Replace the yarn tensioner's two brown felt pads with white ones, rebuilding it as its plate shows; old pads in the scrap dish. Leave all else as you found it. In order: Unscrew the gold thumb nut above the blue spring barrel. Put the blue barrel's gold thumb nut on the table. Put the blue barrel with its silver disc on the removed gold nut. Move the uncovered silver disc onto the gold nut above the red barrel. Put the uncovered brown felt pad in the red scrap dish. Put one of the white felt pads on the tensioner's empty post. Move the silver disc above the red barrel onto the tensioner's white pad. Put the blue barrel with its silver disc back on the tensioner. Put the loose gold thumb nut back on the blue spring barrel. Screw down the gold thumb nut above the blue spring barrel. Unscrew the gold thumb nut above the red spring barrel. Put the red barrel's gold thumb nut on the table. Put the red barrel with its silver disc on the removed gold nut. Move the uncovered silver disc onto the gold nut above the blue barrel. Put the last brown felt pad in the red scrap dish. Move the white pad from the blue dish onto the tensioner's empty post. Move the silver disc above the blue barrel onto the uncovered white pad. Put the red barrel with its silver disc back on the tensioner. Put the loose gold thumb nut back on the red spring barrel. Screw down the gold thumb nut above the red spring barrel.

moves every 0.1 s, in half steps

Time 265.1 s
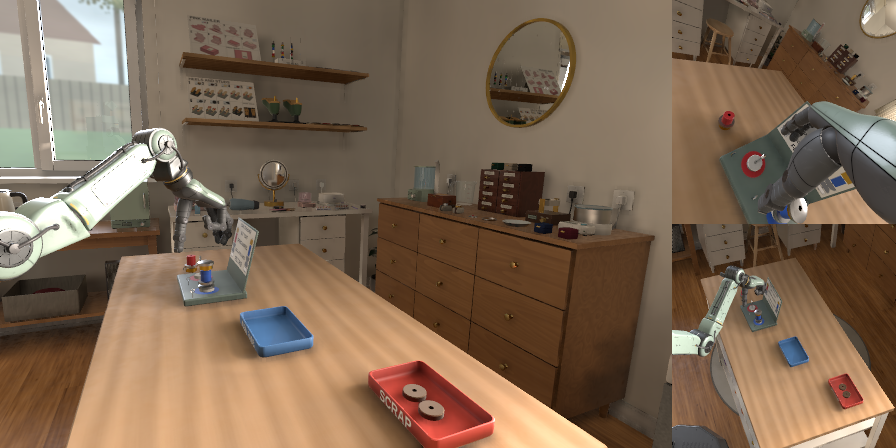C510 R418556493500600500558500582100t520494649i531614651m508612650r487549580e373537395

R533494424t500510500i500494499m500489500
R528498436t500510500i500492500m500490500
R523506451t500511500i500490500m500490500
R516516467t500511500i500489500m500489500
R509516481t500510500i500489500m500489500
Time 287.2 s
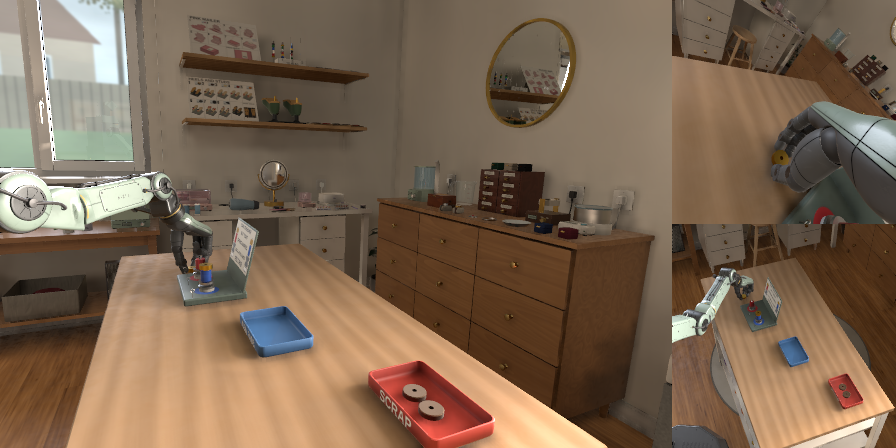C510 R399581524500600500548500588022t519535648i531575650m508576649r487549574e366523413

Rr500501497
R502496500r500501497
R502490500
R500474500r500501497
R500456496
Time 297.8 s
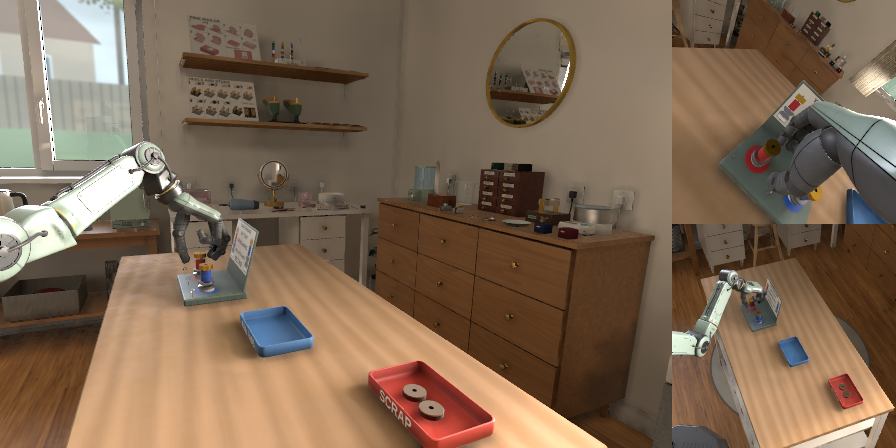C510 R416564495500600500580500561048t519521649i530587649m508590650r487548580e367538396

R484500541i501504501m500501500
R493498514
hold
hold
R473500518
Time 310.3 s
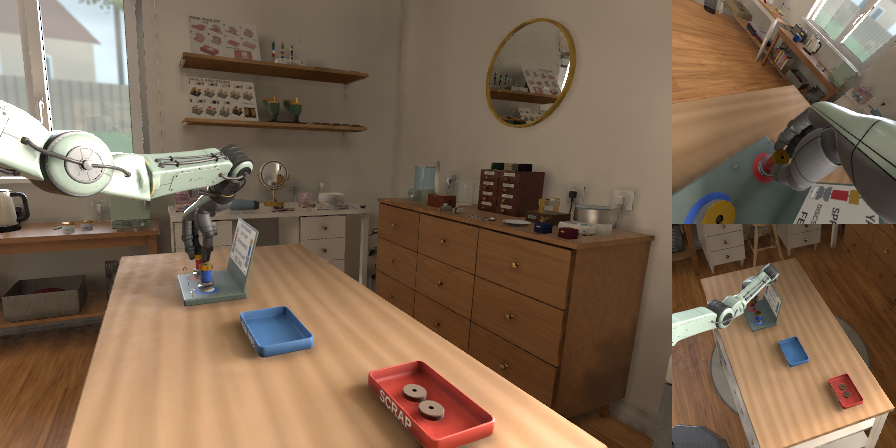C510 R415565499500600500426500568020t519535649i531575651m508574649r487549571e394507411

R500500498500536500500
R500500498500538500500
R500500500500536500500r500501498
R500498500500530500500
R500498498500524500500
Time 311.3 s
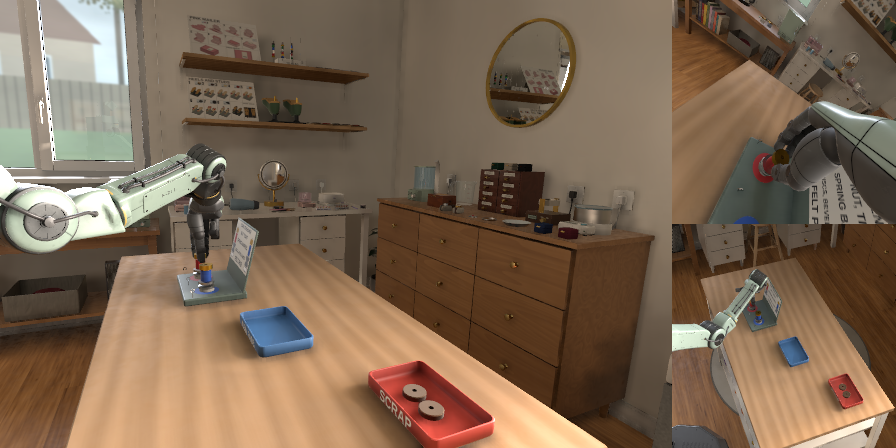C510 R415565499500600500470500595020t518535649i531574651m508574649r487551567e385527400

R500500498500534500500
R500500500500552500500
R500500500500566498500
R500500500500570498500
R500500500500572500500
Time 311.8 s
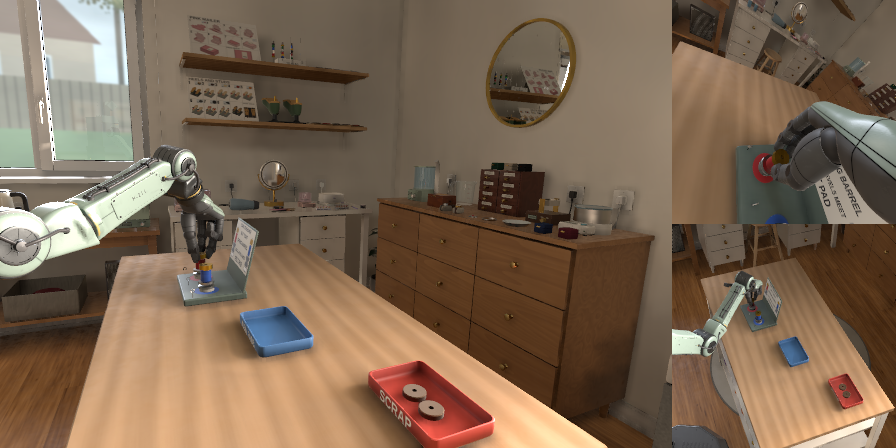C510 R415565499500600500527500596020t519535649i531574651m508574649r487552567e376535396

R500500500500572500500
R500500500500572498500
R500500500498572498500
R500500502498572500500
R500500502500574500500
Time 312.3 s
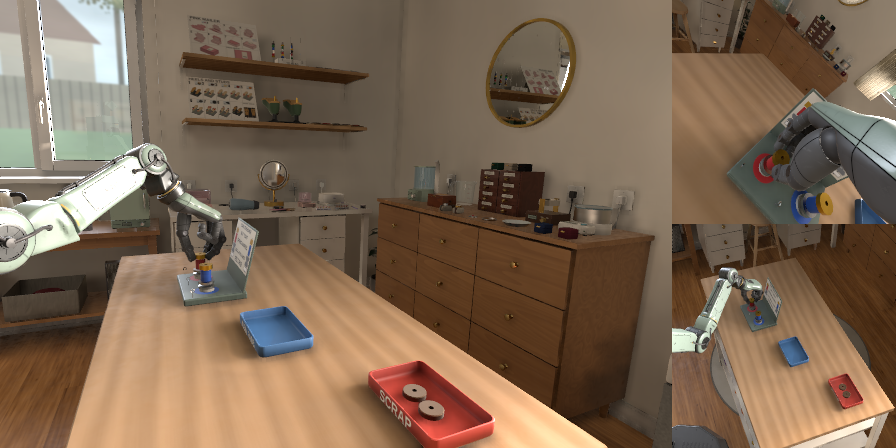C510 R415565499499600500582500557020t517534649i531573651m508574649r487552567e367535399

R500500500500576498500
R500498500498576498500
R500498500498564500500t507517496i498491497m500494498
R502498500498536500500
Rt509517496
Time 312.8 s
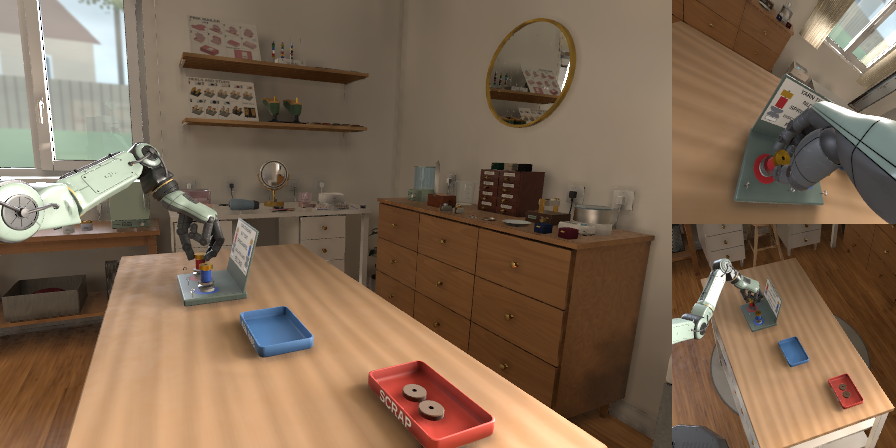C510 R414565499500600500600500509020t516534649i531572650m508575650r487552567e364526410

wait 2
R500500500t510517495
hold
R500498498
hold
Rt509515497i498493498m499494498
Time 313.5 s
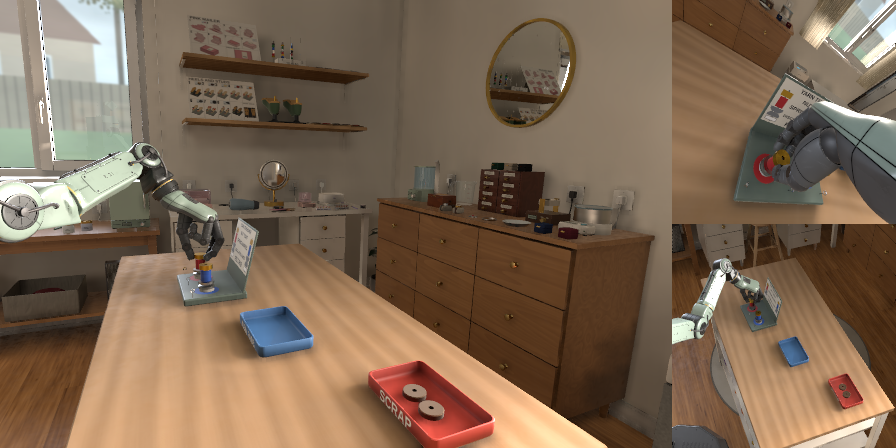C510 R414565499500600500600500510020t517534648i531573650m508575650r487552567e364526410

R500498498500498500500t504506499i499497499m500497499
R500498498502496500500t499500500i500500499m501500500
R502498500502496502500t500499500i500501500m500501500
R500496500500494502500m500501500
R500482500t501500500i500501500m500501500
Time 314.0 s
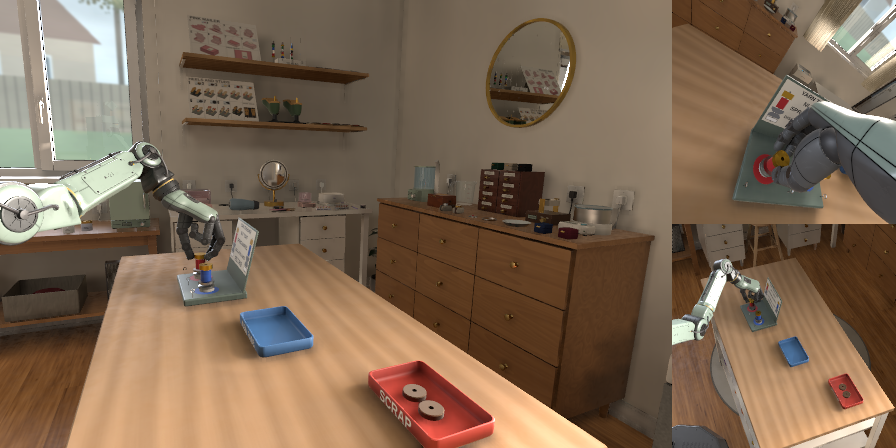C510 R415565499500600500599500514024t516532649i532574651m509577650r487552567e364527409

R500466498t501499500i500502500m500503500
R498450498500496500500t501495500i500507500m500506500r500499502
R494440498500492500500t502492500i499511500m500509500r500497507
R492444496500486500500t502491500i499512500m500510500r500497508
R488456493500480500500t501490500i499512500m500510500r500498508
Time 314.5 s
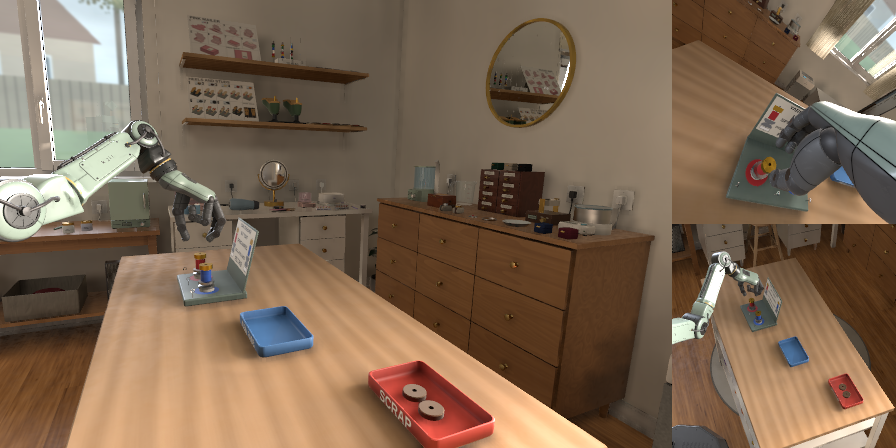C510 R414553499500600501598500519038t518526649i531583650m509584650r487549572e365526410

R484462493500476500500t501490500i500511500m499510500r500500505
R482462493498472500500t501489500i500511500m499511500r500500504
R483462491498468500500t501489500i500510500m500511500
R483460491500466500500t500489500i500511500m500511500
R483458491500468500500t500489500i500511500m500511500
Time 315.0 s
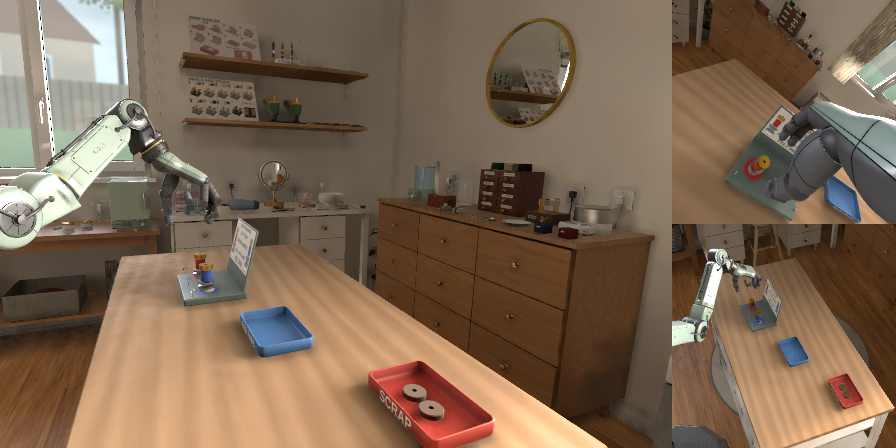C510 R409541497500600500588499547075t519508649i531603651m508603650r487548579e365529408

R483460491500468502500t500489500i500511500m500511500
R484468493500474502500t500489499i500510499m500511499
R490478495500482500500t500489499i500510499m500511499
R494488498500490500500t500489499i500511499m500511500
R498496498i500509499m500509500
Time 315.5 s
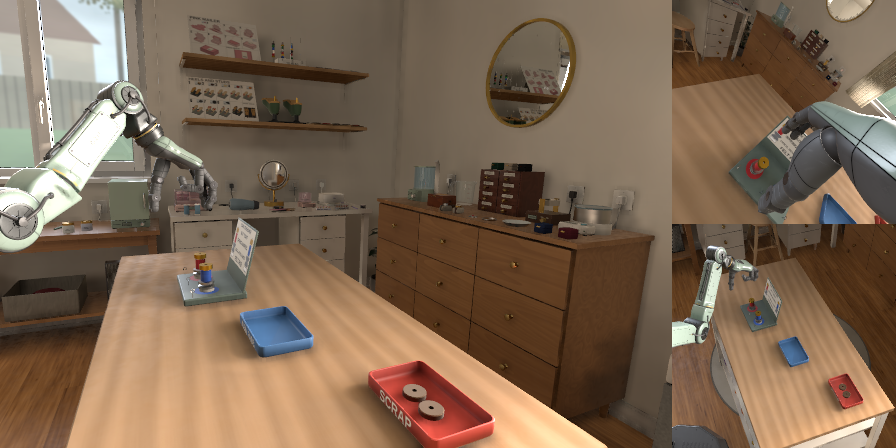C510 R406533495500600500577499564107t519492648i531619650m508619650r487548579e366529407

Rm500505500
hold
hold
hold
hold
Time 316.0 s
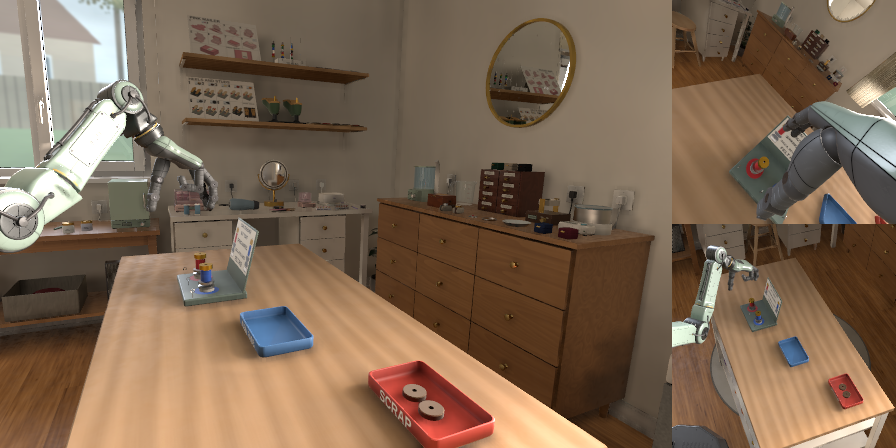C510 R405533495500600500576500565115t519487647i531625649m508626650r487548579e366529407

hold
hold
hold
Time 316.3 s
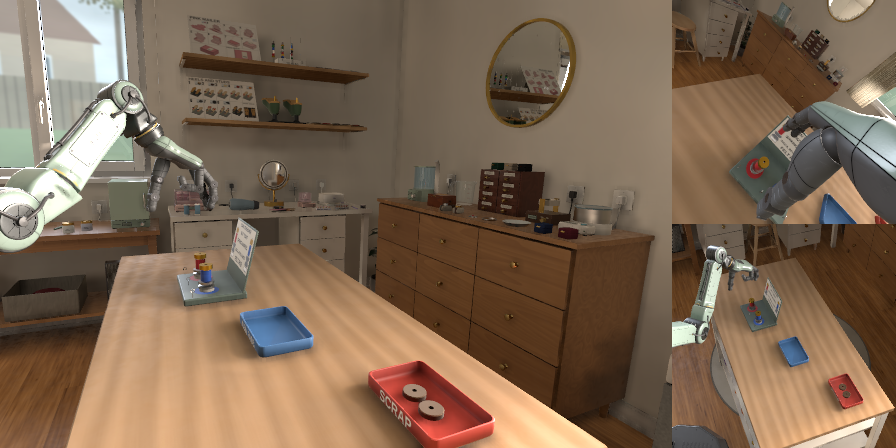C510 R405533495500600500576500564115t519487647i531625649m508626650r487548579e366529407

hold
hold
hold
hold
hold
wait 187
done
